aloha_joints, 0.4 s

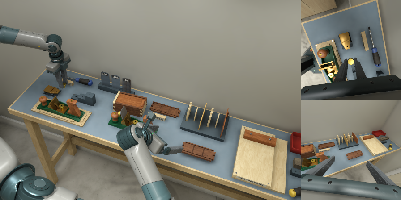R joints 56 67 -27 138 -123 103 61, 565 -415 237, 73 -15 -67, -21 -98 0, 128. L joints 112 44 -117 100 -76 77 149, 621 276 93, 1 0 -100, 99 15 1, 25. Torso joints 674. Base. Camera -80 -747 1200, 58 38 -72, 59 -81 4
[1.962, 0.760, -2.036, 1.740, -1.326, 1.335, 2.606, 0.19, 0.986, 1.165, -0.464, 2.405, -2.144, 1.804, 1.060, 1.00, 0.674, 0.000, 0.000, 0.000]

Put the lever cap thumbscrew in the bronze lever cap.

[1.966, 0.878, -2.061, 1.777, -1.358, 1.342, 2.404, 0.00, 0.984, 1.165, -0.464, 2.404, -2.146, 1.803, 1.060, 1.00, 0.674, 0.000, 0.000, 0.000]
